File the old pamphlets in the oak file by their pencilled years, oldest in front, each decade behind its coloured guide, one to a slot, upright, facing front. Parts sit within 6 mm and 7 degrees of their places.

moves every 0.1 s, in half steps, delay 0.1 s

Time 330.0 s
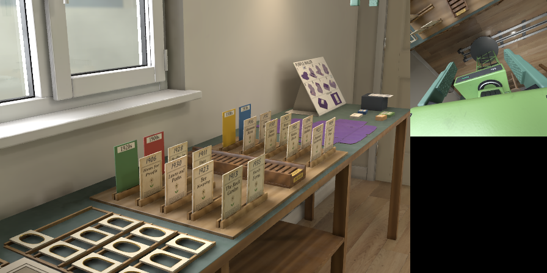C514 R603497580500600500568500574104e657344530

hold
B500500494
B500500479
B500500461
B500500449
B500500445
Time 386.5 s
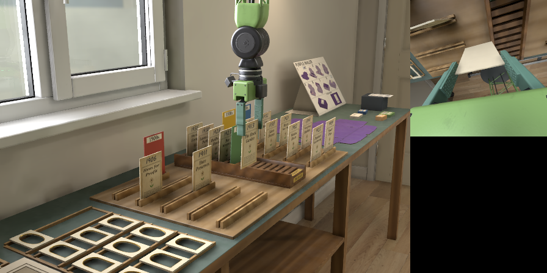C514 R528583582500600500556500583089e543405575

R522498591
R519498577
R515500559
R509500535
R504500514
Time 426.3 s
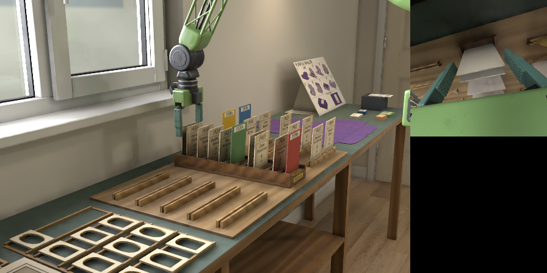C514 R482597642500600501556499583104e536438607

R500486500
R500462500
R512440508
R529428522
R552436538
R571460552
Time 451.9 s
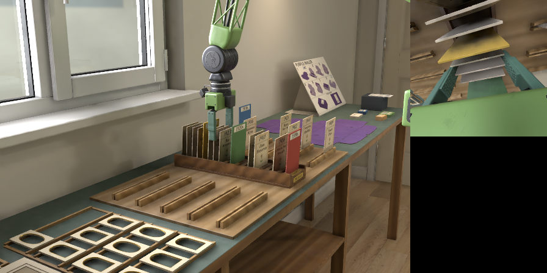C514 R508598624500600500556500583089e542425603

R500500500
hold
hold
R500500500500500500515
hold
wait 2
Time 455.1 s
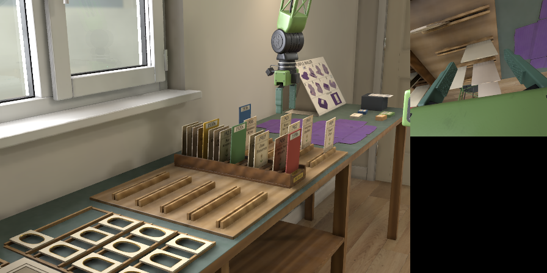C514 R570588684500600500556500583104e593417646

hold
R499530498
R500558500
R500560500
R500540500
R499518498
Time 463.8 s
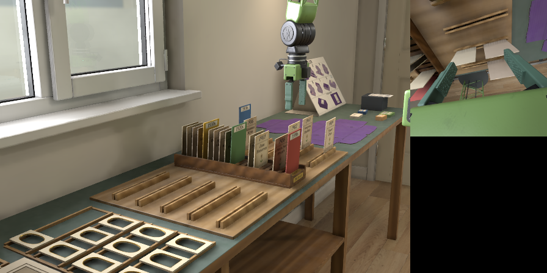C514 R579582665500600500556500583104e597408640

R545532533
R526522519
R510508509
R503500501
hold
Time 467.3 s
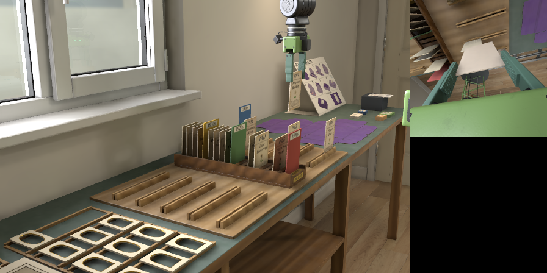C514 R571556654500600500556500583089e598387616

R425494430
R425496430
R424498433
R424498433
R424500431
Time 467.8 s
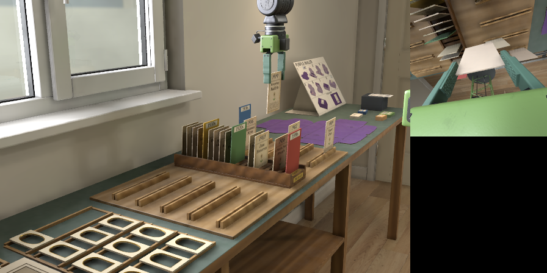C514 R550555635500600500556500583089e584386602

R426500432
R430498435
R435498441
R449500455
R464500468
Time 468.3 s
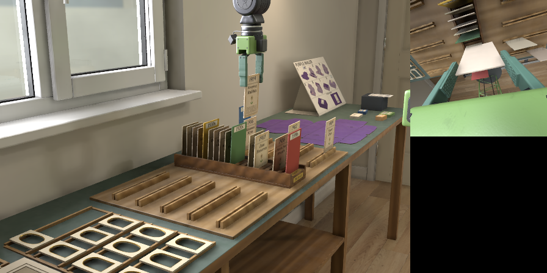C514 R530554617500600500556500583089e572387589

R482498484
hold
R500500500
hold
hold
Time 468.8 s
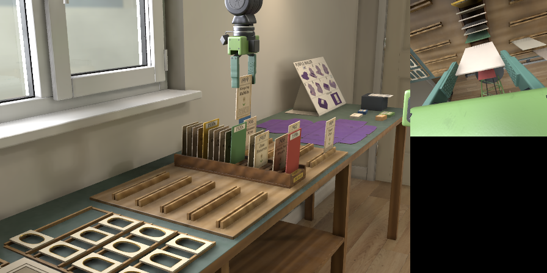C514 R525554613500600500556500583089e569387585

R501524502
R501550502
R500572500
R501584497
R500590500
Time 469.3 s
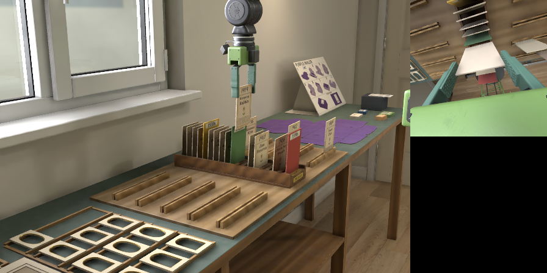C514 R525564613500600500556500583089e563394589

R498590501
R502578499
R502566499
R500554500
R500544500
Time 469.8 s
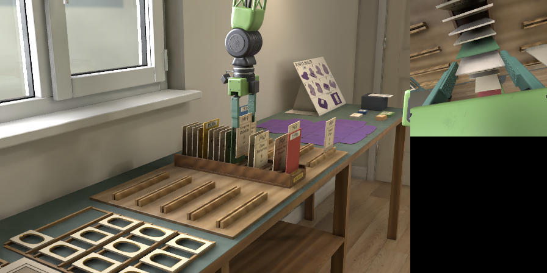C514 R526586613500600500556500583089e550411597

R500536500
R500530500
R500524500
R500518500
R500510500
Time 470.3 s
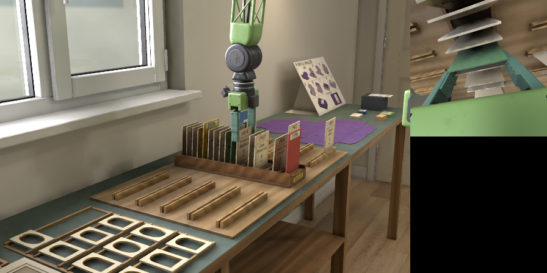C514 R525596613500600500556500583089e545419600

hold
hold
hold
hold
R500500500500500500515
hold
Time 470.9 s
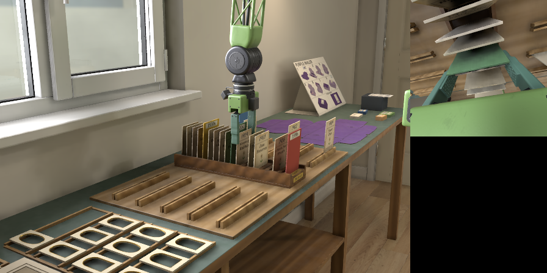C514 R525597613500600500556500583090e544421601

hold
hold
R500486500
R500462500
R502434504
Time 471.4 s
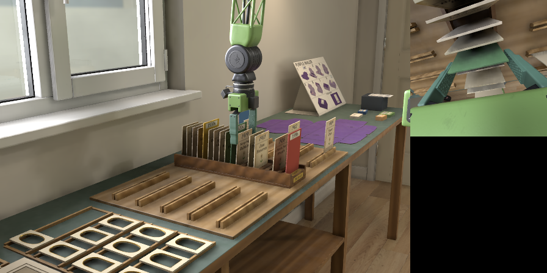C514 R525595613500600500556500583104e545420600

R502414510
R506416533
R512438562
R515470588
R517496598
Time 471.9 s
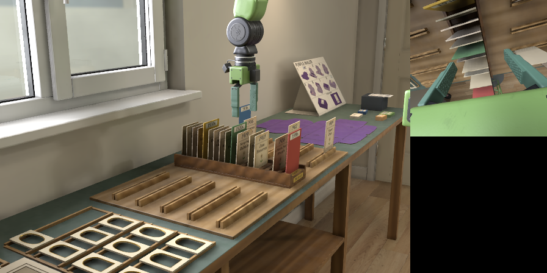C514 R527576623500600500556500583104e558404599

R518512599
R518522599
R518524599
R516524600
R516526596
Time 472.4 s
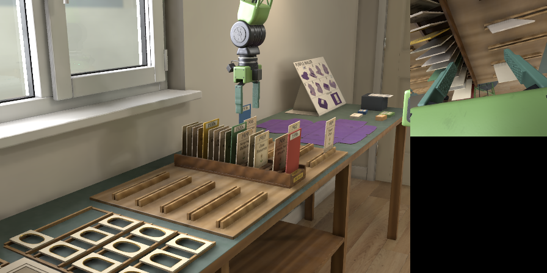C514 R532580650500600499556500583104e566410616

R515528589
R515528574
R509524555
R504516533
R502506514
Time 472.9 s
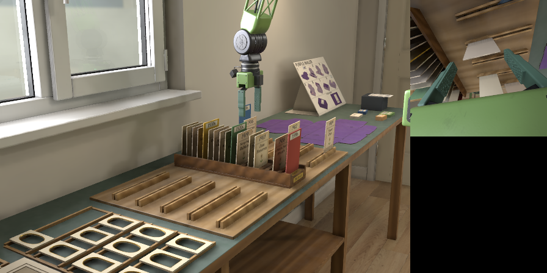C514 R536587670500600499556500583104e570420631

hold
hold
hold
hold
R500528500
R500556500
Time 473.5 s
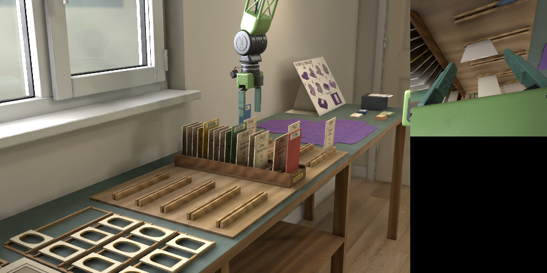C514 R536588671500600500556500583104e570421632

R500560500
R501540497
R501520497
hold
hold
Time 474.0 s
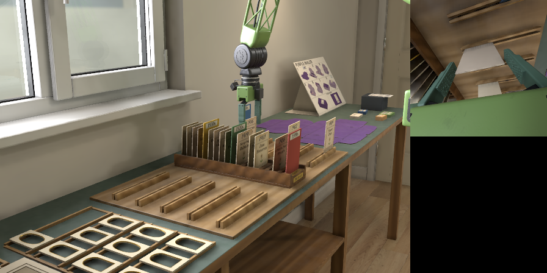C514 R536599670500600500556500583104e567430636

R500498500
hold
hold
hold
R500500500500500500483
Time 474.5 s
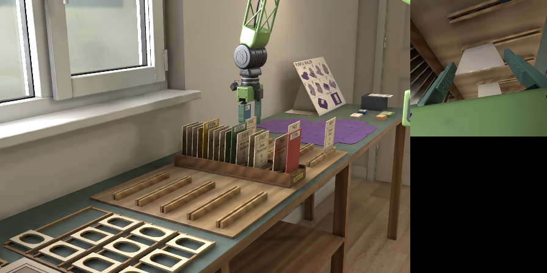C514 R536599671500600500556500583104e567430636

hold
hold
hold
R500488500
R502464499
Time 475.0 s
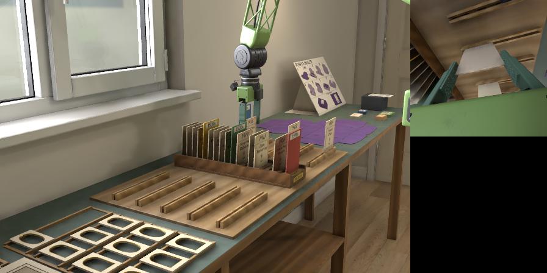C514 R536599671500600500556500583089e567429636

R502438495
R501416488
R499406478
R497406464
R496414447
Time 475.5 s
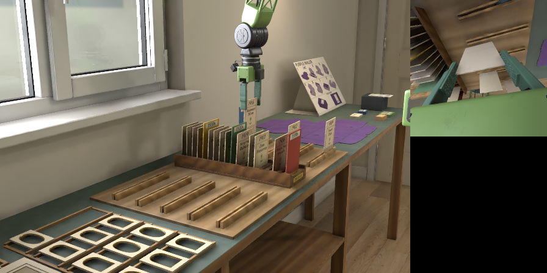C514 R536576666500600500556500583089e573411625

R492420433
R493428424
R492438418
R490448413
R489458406
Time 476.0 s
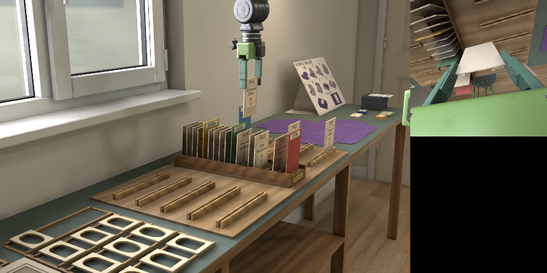C514 R534559647500600500556500583089e576397610

R490472402
R488490398
R490504402
R490518408
R493524424
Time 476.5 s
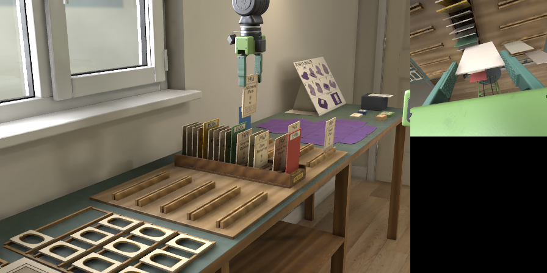C514 R531555620500600500556500583089e573388592

R495522445
R497516469
R498508486
hold
hold
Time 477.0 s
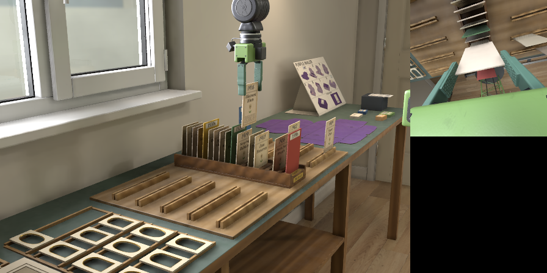C514 R530560610500600500556500583089e567389586

hold
hold
R500528500
R500560500
R498588501
R500598500
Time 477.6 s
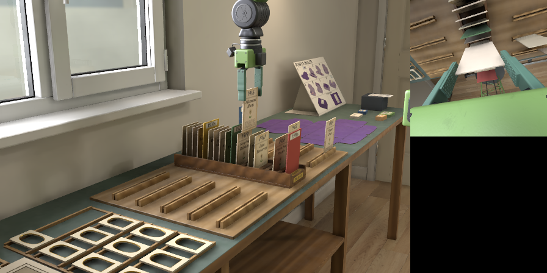C514 R530568610500600500556500583089e560398591

R500594500
R500580500
R500560500
R500546500
R500538500
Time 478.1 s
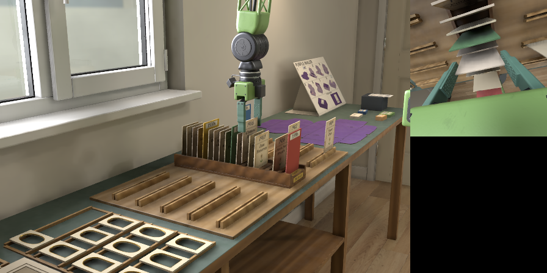C514 R530590610500600500556500583089e548414598

R502530499
R500524500
R500518500
R500510500
hold
